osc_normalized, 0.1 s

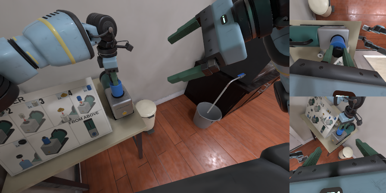R 425 -139 1184, 49 60 -64, 87 -26 42, 110. L 606 34 1007, 0 0 -100, -100 -6 0, 30. Base. Head -12 46. Camera 197 -18 1303, 68 -14 -72, -21 -98 0

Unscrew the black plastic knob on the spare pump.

[0.000, 0.000, 0.000, 0.000, 0.000, 0.000, -1.00, -0.003, 0.001, 0.000, -0.001, 0.001, 0.326, 0.63, 0.000, 0.000, 0.000, 0.000, 0.000]
